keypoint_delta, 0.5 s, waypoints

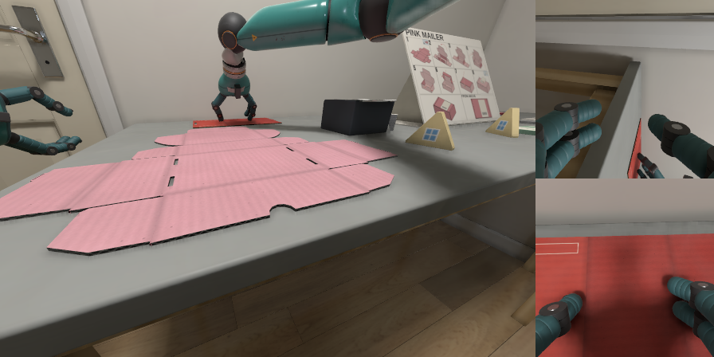R -112 64 636, -16 81 57, 94 -6 35, 76, tips 0 -46 145, 12 44 147, -12 50 146. L -427 59 387, 8 27 96, 3 -96 27, 40, tips 0 29 145, 12 -28 147, -12 -28 146. Base. Head -40 25. Camera 885, 0 42 91, 100 0 0

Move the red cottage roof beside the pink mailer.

R409500470497500500507500500t500497500i500499500m500497500 L500501500499503499500495502t500500500i500500500m500501500 B500500500 E498500
